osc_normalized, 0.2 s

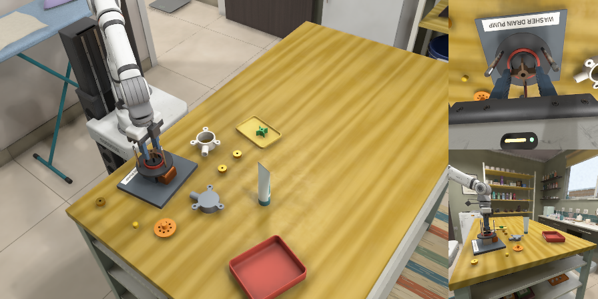R 418 -206 125, 0 0 -100, -14 99 0, 41. Camera 1236 -738 1025, -49 52 -70, 77 63 -7

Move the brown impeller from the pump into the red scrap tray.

[-0.002, 0.000, 0.193, 0.000, 0.000, 0.000, 0.43]
